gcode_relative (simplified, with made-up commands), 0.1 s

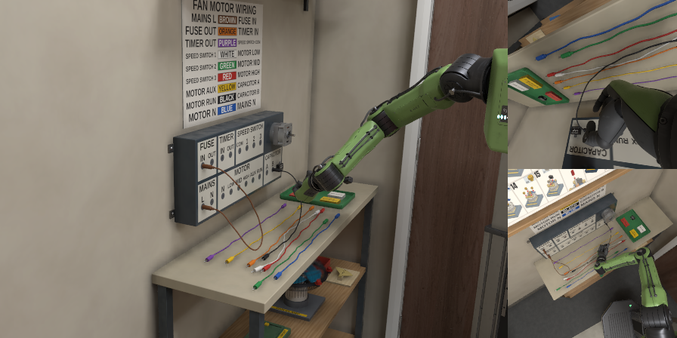R 170 -665 157, -47 -87 15, 22 -28 -93, 11, tips 17 28 106, 17 65 107, 6 43 74, -10 40 66. Base. Camera 1355 576 647, -60 -76 -25, -79 61 2

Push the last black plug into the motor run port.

G91 G1 X10.0 Y9.4 Z-5.8 A0.2 B-6.9 C-2.1 S11.3
